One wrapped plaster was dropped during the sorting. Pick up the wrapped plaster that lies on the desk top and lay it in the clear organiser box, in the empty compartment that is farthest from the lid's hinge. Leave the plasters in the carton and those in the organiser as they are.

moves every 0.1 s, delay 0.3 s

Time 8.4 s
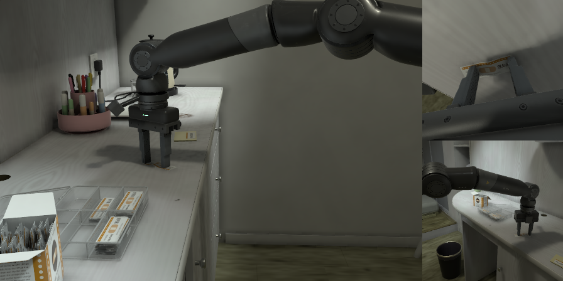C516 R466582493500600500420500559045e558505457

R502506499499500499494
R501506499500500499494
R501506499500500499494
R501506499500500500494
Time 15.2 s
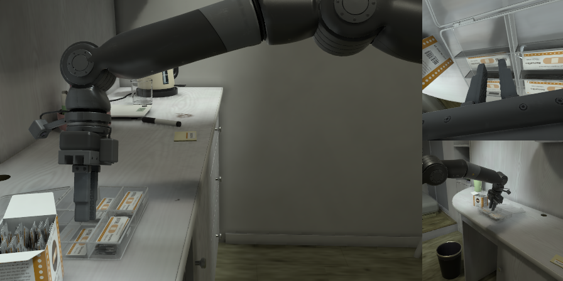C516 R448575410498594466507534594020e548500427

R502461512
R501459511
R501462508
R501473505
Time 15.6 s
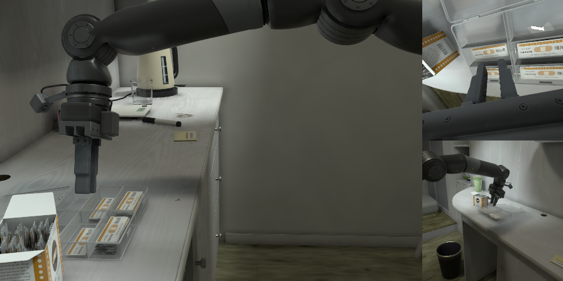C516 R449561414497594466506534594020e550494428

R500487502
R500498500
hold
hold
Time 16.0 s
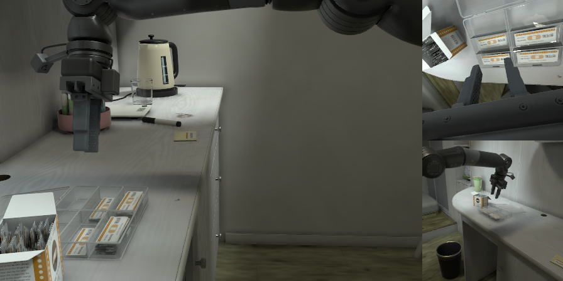C516 R449550417497594466506534594046e551493428

hold
hold
hold
hold
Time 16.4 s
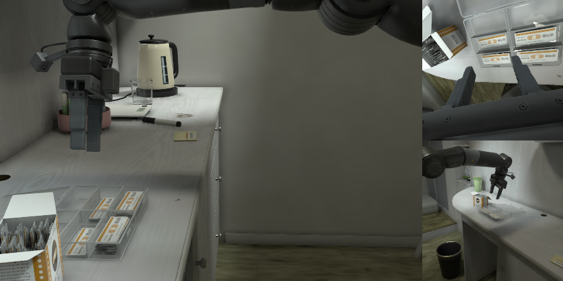C516 R449550417497594466507534594060e551493428

hold
hold
hold
hold
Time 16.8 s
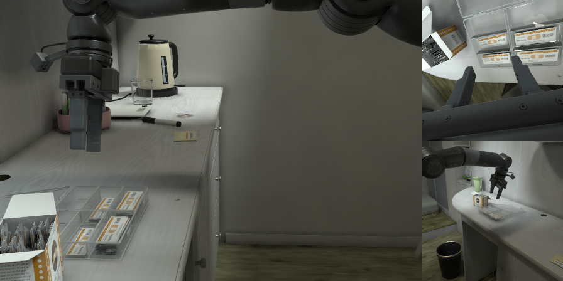C516 R449550417497594466507534594060e551493428

hold
hold
hold
hold
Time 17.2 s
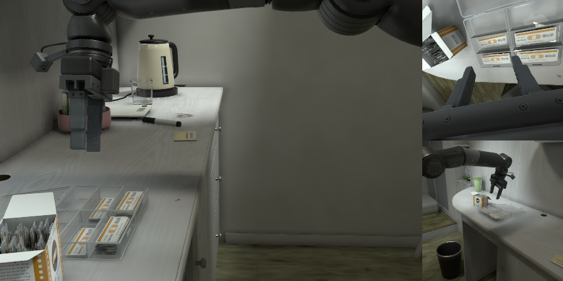C516 R449550417497594466507534594060e551493428

done
